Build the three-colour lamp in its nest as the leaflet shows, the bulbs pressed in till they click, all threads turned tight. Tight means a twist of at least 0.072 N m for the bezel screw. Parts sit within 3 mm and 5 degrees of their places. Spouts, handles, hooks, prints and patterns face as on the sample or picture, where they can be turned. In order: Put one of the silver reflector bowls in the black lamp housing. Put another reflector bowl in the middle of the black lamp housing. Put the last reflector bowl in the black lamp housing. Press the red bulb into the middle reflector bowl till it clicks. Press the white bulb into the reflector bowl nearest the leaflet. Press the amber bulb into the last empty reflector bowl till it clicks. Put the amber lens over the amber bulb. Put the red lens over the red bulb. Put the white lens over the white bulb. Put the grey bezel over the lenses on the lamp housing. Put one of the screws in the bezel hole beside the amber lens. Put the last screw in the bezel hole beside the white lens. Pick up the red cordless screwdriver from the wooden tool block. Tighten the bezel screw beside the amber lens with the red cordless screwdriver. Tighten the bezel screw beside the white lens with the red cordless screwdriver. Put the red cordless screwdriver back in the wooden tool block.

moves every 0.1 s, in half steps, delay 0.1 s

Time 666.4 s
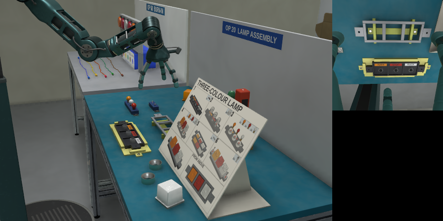C521 R494601604509600498483500401148t500416653i573542653m427542653e426566602

hold
B500500497
B501500489
B501500478
R500500498 B502500467
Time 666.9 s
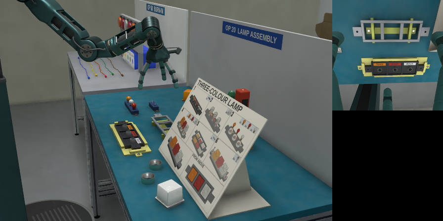C521 R494601599509600498480500402148t500416653i573542653m427542653e426566600

B503500457
B503500448
R502500498 B503500440
R500500498 B504500434
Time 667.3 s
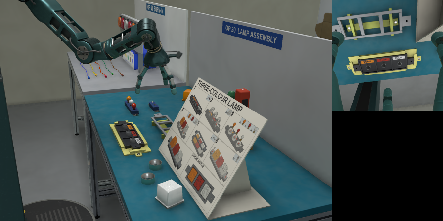C521 R493601577508600497466500406148t500416653i573542653m427542653e425566588

B505500429
B505500425
R500500500 B504500422
B504500421
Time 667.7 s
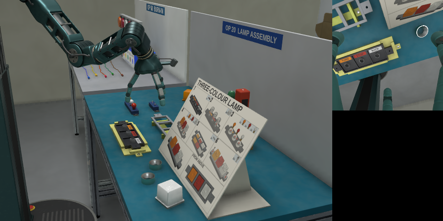C521 R484601546507600495445500416148t500416653i573542653m427542653e421566572

B505500421
B505500422
B505500426
B504500431
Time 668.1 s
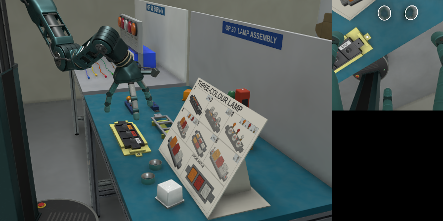C521 R468601517506600494427500431148t500416653i573542653m427542653e413566557

B504500438
B503500445
B503500454
R502500501 B502500464
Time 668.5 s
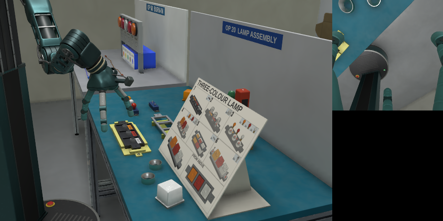C521 R452601498505600493417500445148t500416653i573542653m427542653e405566547

B502500475
B501500485
R502500504 B502500495
B510500500
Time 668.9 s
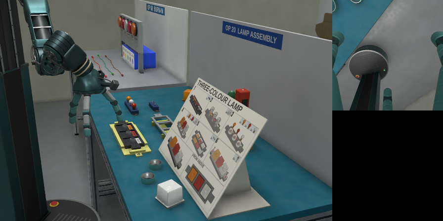C521 R447601493505600492414500449148t500416653i573542653m427542653e402566545

R502500501 B524500501
B539500500
B550500499
B556500499
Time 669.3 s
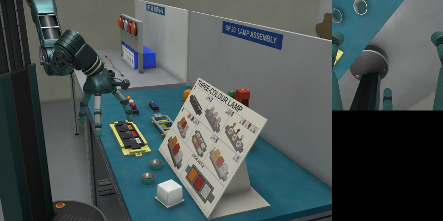C521 R462600490505600492414500449148t500416653i573542653m427542653e417566541

B559500499
B557500499
B551500499
B542500499
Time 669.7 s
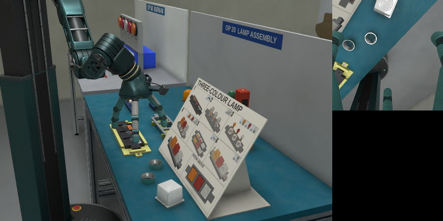C521 R486601483504600492414500449148t500416653i573542653m427542653e441566534

B529500500
B514500500
hold
hold
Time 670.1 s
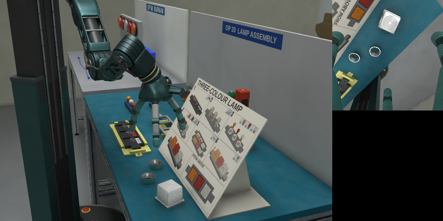C521 R494601481504600492414500449148t500416653i573542653m427542653e448566532

hold
hold
hold
hold
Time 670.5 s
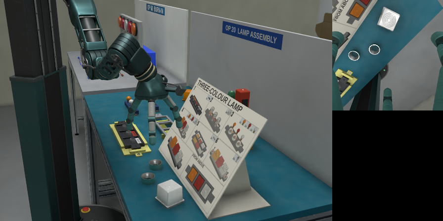C521 R494601481504600492414500449148t500416653i573542653m427542653e448566532

hold
hold
hold
R490512525502498501500t500501500i499500500m501500500
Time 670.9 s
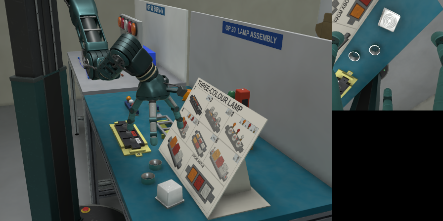C521 R493600481505600492414500449148t500416653i573542653m427542653e448566532

R484530549503496502500t500507500i494497500m506497500
R480556559505496503500t500512500i490494500m510494500
R477576555507496504500t500511500i490494500m510494500
R480592544507496504500t500509500i491495500m509495500
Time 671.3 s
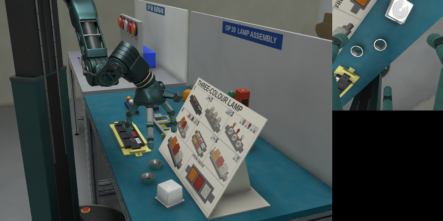C521 R489612492502600496415500447130t500427653i564537653m436537653e444576541

R487598530507496504500t500506500i491495500m509495500
R493590517505496503500t500505500i491495500m509495500
R497572508503496502500t500505500i491495500m509495500
R501550503t500506500i491495500m509495500
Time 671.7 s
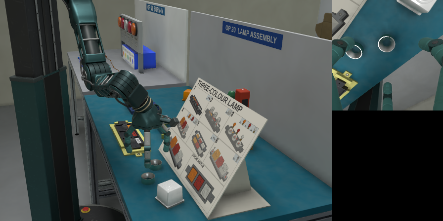C521 R487631497500600500417500444110t500434653i554531653m446531653e442579546

R500530500t500507500i490494500m510495500
R499514502t500508500i490494500m510494500
R499504502t500508500i490494500m510494500
R500500500t500508500i490494500m510494500
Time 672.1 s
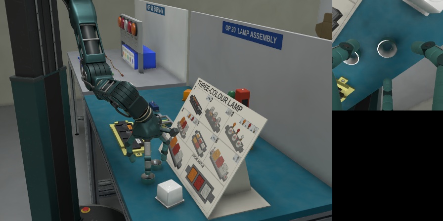C521 R487635497500600500417500444087t500443653i542524653m458525653e442580546

Rt500508500i490494500m510494500
Rt500508500i495497500m505497500
Rt500511500i495497500m505497500
Rt500512500
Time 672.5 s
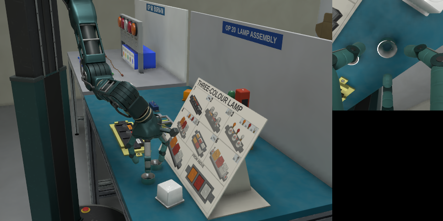C521 R487635497500600500417500444067t500453653i534520653m466520653e442580546

Rt500501499i497499499m503499499
Rt500509498i487492496m513492496
Rt500503500i499500500m501499500
Rt500508499i493496498m507496498
